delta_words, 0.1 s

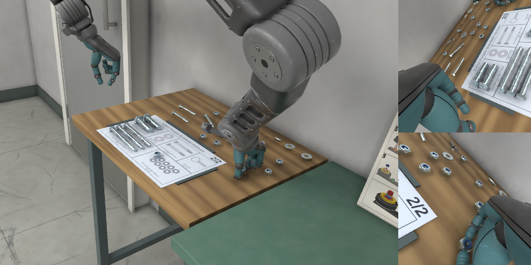R 147 572 877, 0 100 0, 51 1 86, 9, tips 17 29 107, 18 64 107, 6 44 74, -10 41 65. L -265 439 1163, -9 100 0, -99 -10 -6, 4, tips 15 -33 124, 16 -61 126, 6 -44 74, -10 -40 66. Base. Camera 568, 3 46 89, 100 -5 0

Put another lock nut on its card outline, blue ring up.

R right 0 close 2t500501500i500496501m500500500r500500500 L right 0t500500500i500501500m500500500r500499499 B500500500
